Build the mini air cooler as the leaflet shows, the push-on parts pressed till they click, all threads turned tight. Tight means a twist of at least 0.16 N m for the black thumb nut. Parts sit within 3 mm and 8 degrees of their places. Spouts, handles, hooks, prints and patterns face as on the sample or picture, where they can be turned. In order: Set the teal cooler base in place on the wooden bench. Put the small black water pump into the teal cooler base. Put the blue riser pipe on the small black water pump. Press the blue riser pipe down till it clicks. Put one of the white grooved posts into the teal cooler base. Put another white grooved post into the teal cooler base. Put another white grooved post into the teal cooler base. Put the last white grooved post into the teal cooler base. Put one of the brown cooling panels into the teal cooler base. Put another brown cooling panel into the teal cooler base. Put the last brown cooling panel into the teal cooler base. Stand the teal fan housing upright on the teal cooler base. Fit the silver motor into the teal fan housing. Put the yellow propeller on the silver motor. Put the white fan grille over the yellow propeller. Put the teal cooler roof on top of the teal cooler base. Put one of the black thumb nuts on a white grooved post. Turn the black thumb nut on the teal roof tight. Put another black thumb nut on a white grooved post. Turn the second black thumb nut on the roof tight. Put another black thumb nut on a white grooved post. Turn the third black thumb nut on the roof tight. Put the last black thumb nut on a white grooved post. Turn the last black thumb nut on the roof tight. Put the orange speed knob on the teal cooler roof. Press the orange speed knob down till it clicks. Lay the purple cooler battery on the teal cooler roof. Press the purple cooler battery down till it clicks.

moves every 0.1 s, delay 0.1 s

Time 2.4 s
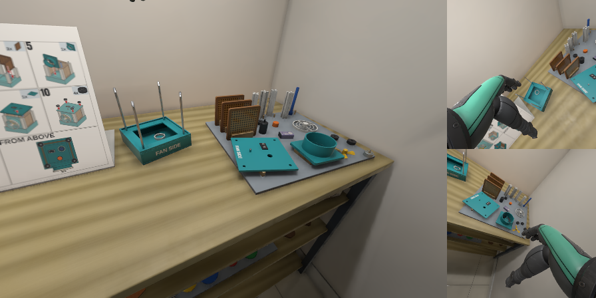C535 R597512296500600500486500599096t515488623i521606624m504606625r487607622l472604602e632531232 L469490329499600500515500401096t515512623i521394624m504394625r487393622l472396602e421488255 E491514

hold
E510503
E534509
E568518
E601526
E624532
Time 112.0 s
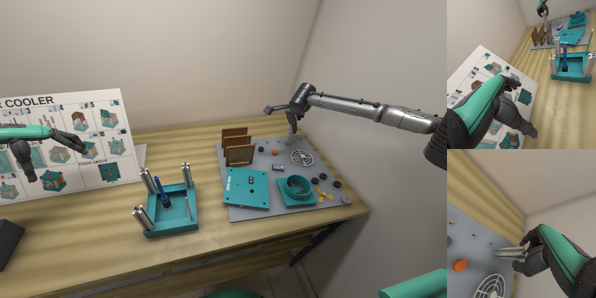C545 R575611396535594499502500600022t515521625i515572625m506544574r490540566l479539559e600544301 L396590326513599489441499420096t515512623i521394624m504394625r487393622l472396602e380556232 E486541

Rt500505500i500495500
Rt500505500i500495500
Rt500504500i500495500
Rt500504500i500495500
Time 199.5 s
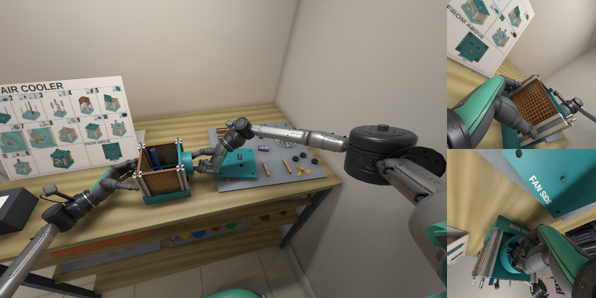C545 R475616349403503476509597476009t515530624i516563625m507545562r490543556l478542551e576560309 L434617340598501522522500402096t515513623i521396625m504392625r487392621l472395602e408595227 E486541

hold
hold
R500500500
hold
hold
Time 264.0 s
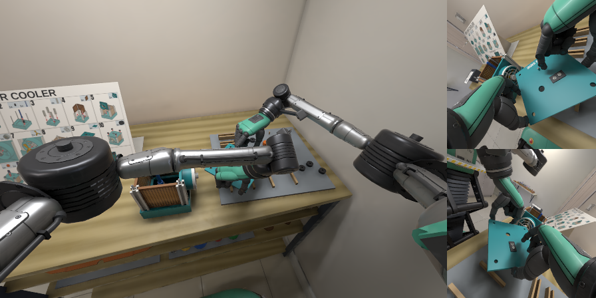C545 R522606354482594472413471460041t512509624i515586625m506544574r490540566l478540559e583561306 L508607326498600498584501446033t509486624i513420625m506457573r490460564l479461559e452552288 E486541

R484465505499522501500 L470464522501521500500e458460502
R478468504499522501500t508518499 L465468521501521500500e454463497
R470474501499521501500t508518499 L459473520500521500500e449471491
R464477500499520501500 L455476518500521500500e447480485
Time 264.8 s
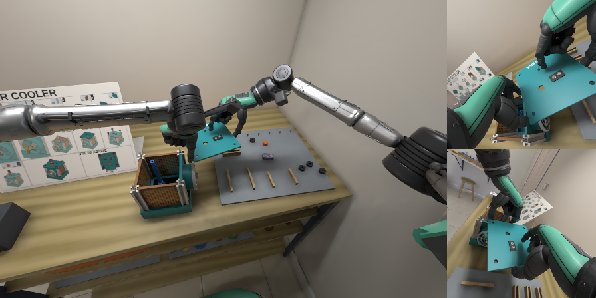C545 R502587358470594486405472512041t512509624i515586625m506544574r490540566l478540559e593557302 L475589340497600500544501410033t510486624i513420625m506457573r490460564l479461559e414532281 E486541

R452497492500519501500 L451497513501520500500
R452498491500520501500 L452498512501520500500
R452498490500521501500t508516499 L455498511501521499500
R453497488501521502500t508515499 L457498511500522499500e474499469
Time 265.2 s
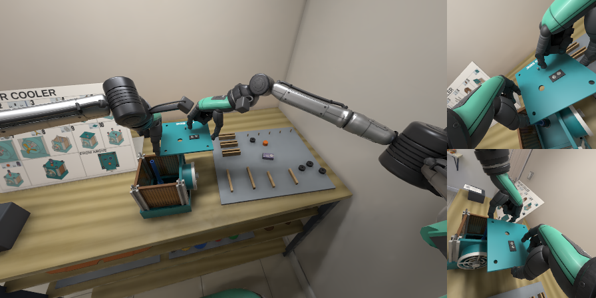C545 R485587357468595494411473537041t512509624i515586625m506544574r490540566l478540559e591555304 L454588345496600500520501402033t510486624i513419625m506457573r490460564l479461559e396533268 E486541

R458496487501521502500 L463498510501523499500
R464496486501521502500 L471498510501523500500
R471497486500522502500 L481499508501522500500
R477497486500522502500 L488498508500522499500
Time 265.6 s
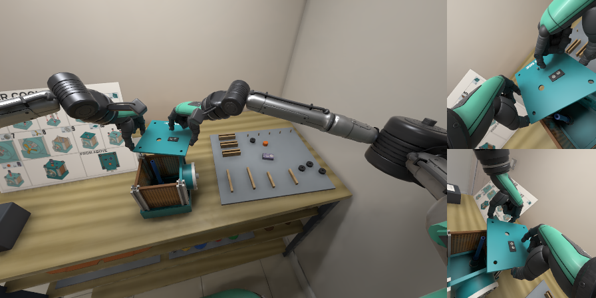C545 R471587352468595504425472560042t512508624i515586625m506544574r490540566l478540559e586554308 L438588350496600501490500400033t510486624i513419625m506457573r490460564l479461559e388534257 E486541

R482496486501522501500 L495498507500523499500
R485496485501522501500 L500498506500523499500
R488497484501522501500 L505499503501523499500
R490497483501523501500 L508499502500523499500
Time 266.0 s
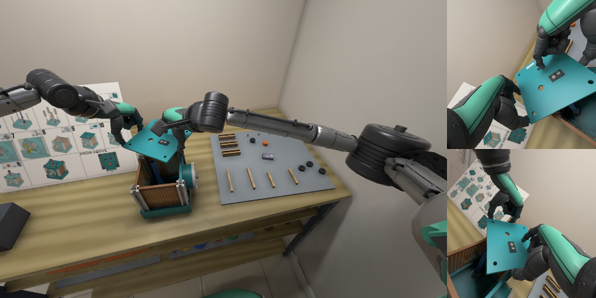C545 R465587347470595513445472579044t511506624i515586625m506544574r490540566l478540559e579559309 L434588353496600501462499407033t510486624i513419625m506457573r490460564l479461559e386535255 E486541

R492496483501523501500t509520500e472508504 L510499500500523499500
R492496483501522501500 L512500498500522499500
R492496483501522501500t509521499 L512500496500522499500e505503508
R491497481501523501500t510523499 L513500495500523500500
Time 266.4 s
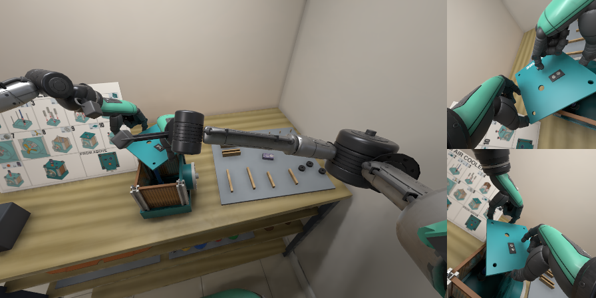C545 R463586339475594521470472591046t510503624i515586625m506544574r490540566l478540559e569563310 L436588354497600502437500422033t510486624i513419625m506457573r490460564l479461559e388537257 E486541

R491497481501523501500t510524499 L514500493500523500500
R491497482501523500500t510524499 L515500491499523499500
R491497482501523500500t510525499 L516500489499523499500
R490497482501522500500e457495497 L516500488499522499500
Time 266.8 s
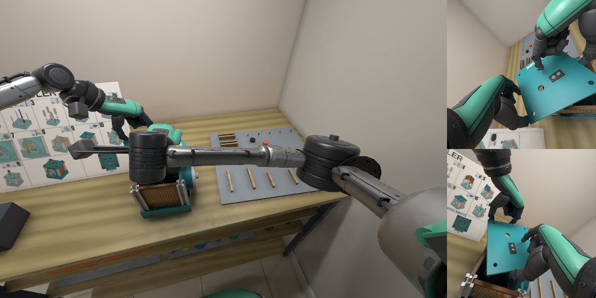C545 R461586331482594528497472596046t510504624i515586625m506544574r490540566l478540559e555566309 L439588352497600503417500444033t509486624i513419625m506457573r490460564l479461559e390539261 E486541

R489498483501519501500e463459511 L516501487499520500500
R492498487501517501500t511526499e468430517 L514501487499518500500
R497500492502517500500e470429512 L513503488499515500500
R498501495501515500500e474449502 L511504489499513499500
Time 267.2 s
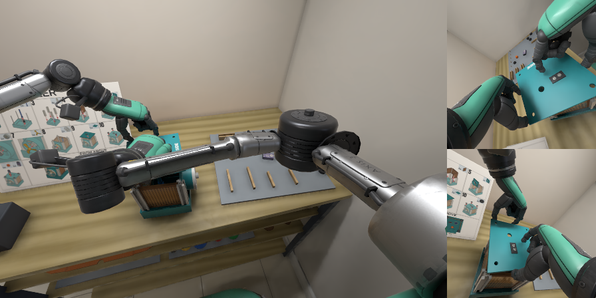C545 R458586323489594531520472594045t510505624i515586625m506544574r490540566l478540559e540554312 L443588349498600504406499466033t508486624i513419625m506457573r490460564l479461559e393540264 E486541

R498503497501512500500e478468497 L509508490499510499500
R499502501501508500500e487481497 L506507492499507500500
R500502504t511526498 L504506493
hold
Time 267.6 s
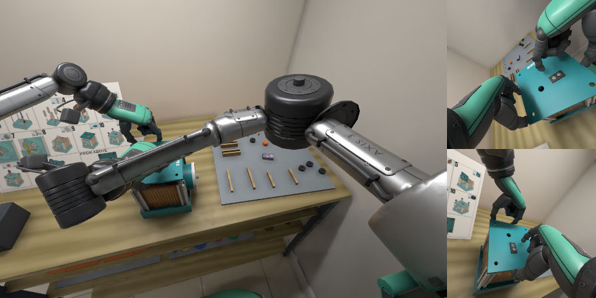C545 R457588320493594532531471591045t510505624i515586625m506544574r490540566l478540559e532539312 L445591348498600504403499477034t508486624i513418625m506457573r490460564l479461559e394542265 E486541

hold
hold
R500498507e499493500 L503501495
R500499507e498490500 L503503495498501499500
R501501508e499490500 L503505496
